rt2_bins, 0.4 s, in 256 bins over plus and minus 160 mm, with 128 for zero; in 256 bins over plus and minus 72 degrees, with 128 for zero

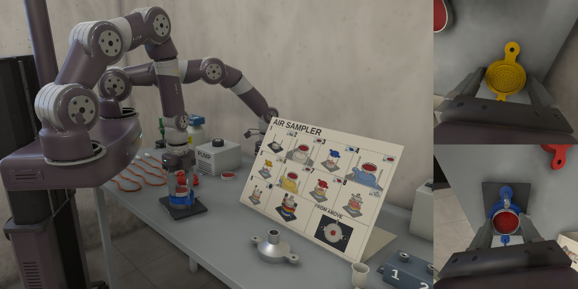R 265 61 67, 0 0 -100, 78 63 0, 56. L 581 300 18, 0 -1 -100, 73 68 -1, 92. Base. Camera 374 -893 523, 1 95 -31, 100 -2 -3

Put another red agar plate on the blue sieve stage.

0 128 128 128 128 128 128 6 128 128 127 128 128 128 58 128 128 128
